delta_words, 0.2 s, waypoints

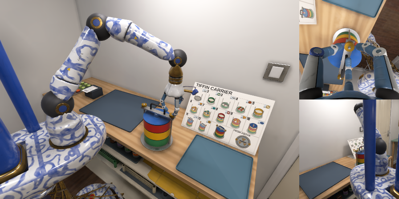R 112 409 613, 0 100 0, -77 0 -64, 40, tips 0 -28 147, 23 13 147, -27 13 147. Base. Camera 648, 0 50 87, 100 0 0

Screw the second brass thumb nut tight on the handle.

R right 0 ccw 25 close 1t500500500i500500500m504501500 B500500500
